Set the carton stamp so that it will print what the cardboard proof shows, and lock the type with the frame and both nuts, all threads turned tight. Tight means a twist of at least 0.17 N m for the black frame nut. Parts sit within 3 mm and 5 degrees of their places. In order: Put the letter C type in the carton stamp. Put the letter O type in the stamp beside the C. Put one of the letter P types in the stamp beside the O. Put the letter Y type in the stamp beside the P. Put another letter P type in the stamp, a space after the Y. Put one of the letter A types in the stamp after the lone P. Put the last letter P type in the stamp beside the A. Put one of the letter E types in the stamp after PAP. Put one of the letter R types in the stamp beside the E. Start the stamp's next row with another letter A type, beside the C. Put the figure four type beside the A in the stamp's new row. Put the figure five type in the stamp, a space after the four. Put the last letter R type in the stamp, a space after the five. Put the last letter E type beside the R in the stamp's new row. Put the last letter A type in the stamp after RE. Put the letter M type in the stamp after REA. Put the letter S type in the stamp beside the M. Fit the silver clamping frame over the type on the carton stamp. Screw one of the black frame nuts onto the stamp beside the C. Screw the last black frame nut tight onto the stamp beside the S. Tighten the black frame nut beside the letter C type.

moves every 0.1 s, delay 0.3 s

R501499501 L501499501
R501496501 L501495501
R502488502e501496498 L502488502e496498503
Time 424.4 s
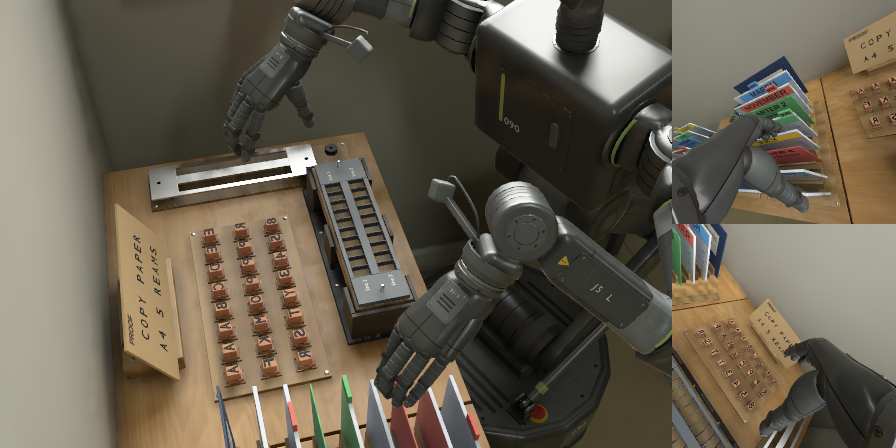C549 R482693461500600500420500439096t515488623i521606624m504606625r487607622l472604602e481673547 L531702372500600500579500561096t515512623i521394624m504394625r487393622l472396602e616693367

R502479502499500501500e503490498 L502479502499500501500e494494506
R502472502e504484498 L502472502e493489508
R502472502e505481497 L502472501e493486508
R501477501e505481498 L501476501e495485508
R500478500e505480499 L500479500e498484507
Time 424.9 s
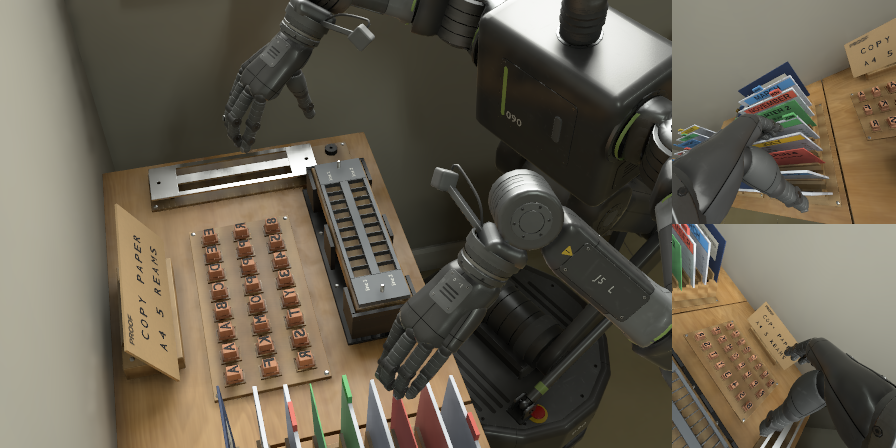C549 R482687461500600499420499439096t515488623i521606624m504606625r487607622l472604602e482671547 L532697372500600500579501561096t515512623i521394624m504394625r487393622l472396602e615692368

R500480499e505481500 L500479500e498483507
R501479500e505480500 L500479500e498483507
R500478500e505479500 L500478500e497483507
R500478501e504480500 L500479501e497484507
R500481500e504482499 L500481500e496486507
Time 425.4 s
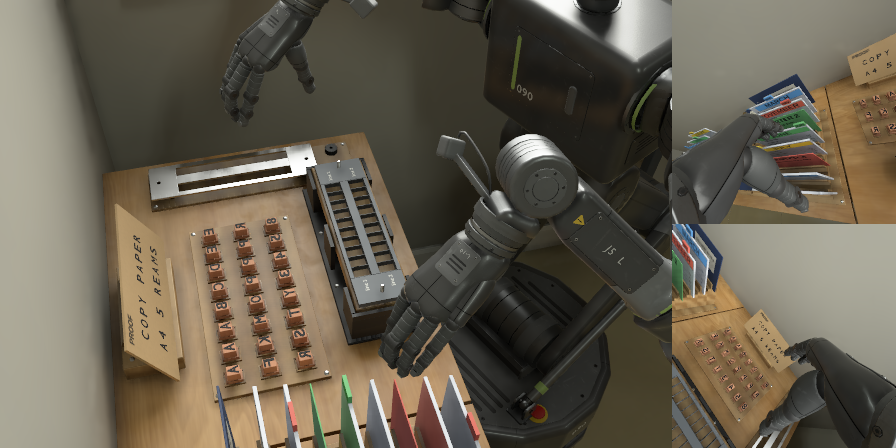C549 R483676461500600499420499439096t515488623i521606624m504606625r487607622l472604602e484661546 L532685372500600499579501561096t515512623i521394624m504394625r487393622l472396602e613684372

R500486500e503484500 L500486500e497490507
R499494500501500499500 L500494500501500499500e496497506
Le496501504
R500500500500500500500
hold
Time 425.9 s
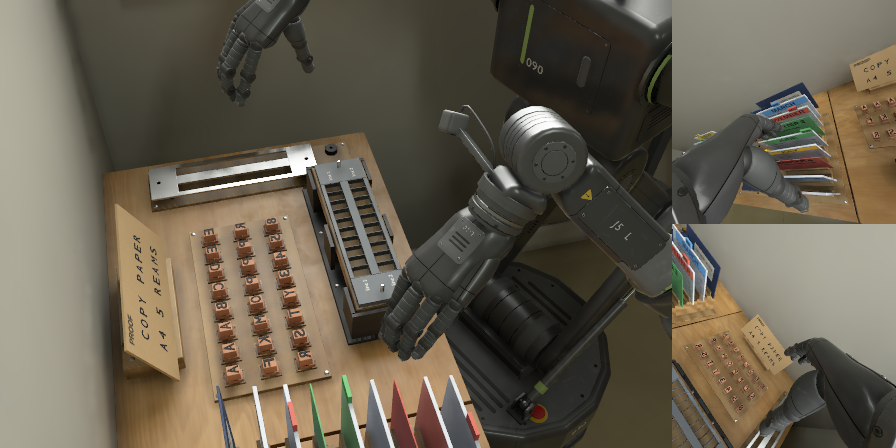C549 R482667461500600500420499439096t515488623i521606624m504606625r487607622l472604602e486652547 L531676372500600500579500561096t515512623i521394624m504394625r487393622l472396602e612677375

R502497501
hold
B500502499
B500509495
B501521488
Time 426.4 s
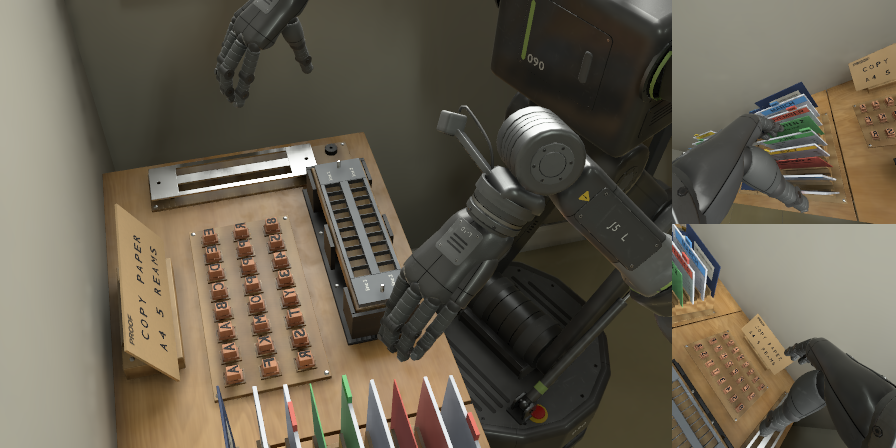C549 R482667461500600500420500439096t515488623i521606624m504606625r487607622l472604602e486651547 L531677372501600500579499561096t515512623i521394624m504394625r487393622l472396602e611677376

B502532482
B503542477
B504550473
B504556469
B504558467
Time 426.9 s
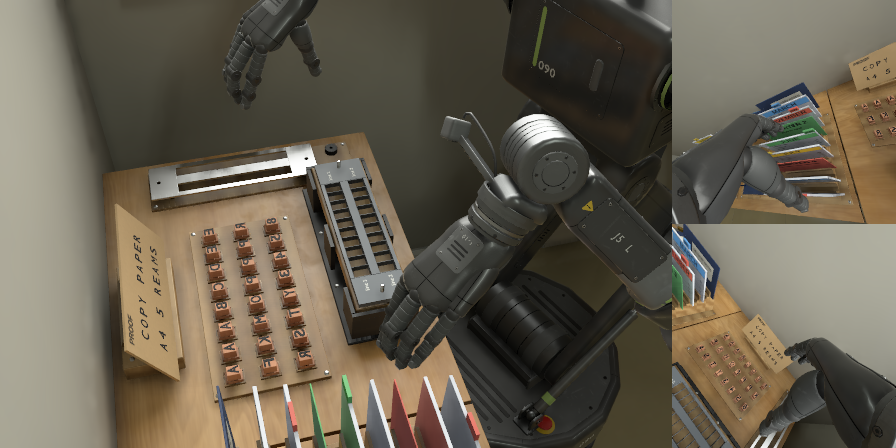C549 R486667458500600500418500443096t515488623i521606624m504606625r487607622l472604602e492650544 L531676367501600500582499557096t515512623i521394624m504394625r487393622l472396602e612677369

B505560466
B505559466
B504555469
B503550472
B503543476
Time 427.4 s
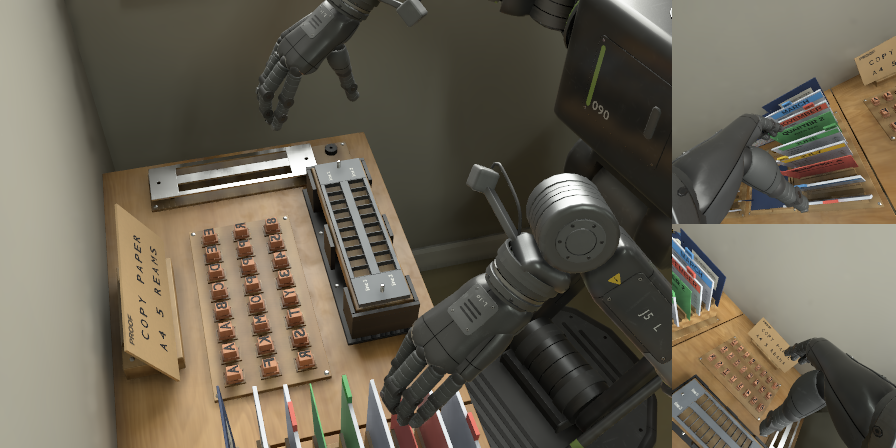C549 R498667446500600500412500453096t515488623i521606624m504606625r487607622l472604602e514651531 L532676350500600500588499547096t515512623i521394624m504394625r487393622l472396602e612677344

B502534481
B501523487
B501511494
hold
hold
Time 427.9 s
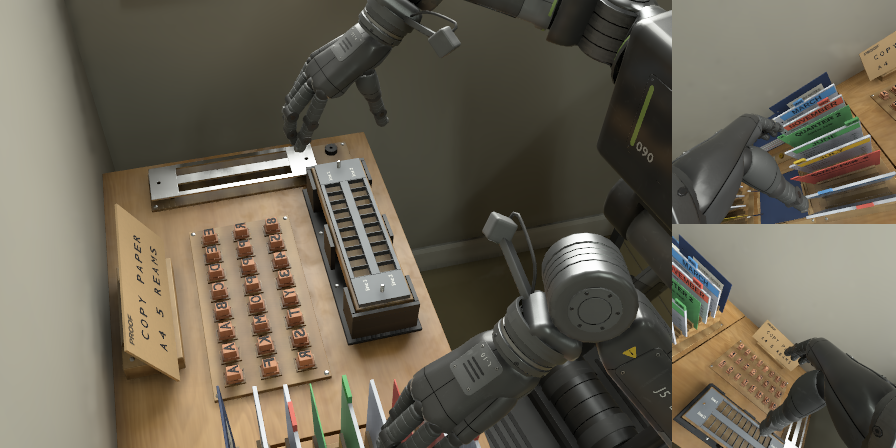C549 R506667435500600500408500461096t515488623i521606624m504606625r487607622l472604602e531651519 L531677336500600501592499539096t515512623i521394624m504394625r487393622l472396602e609677322

hold
hold
hold
hold
hold
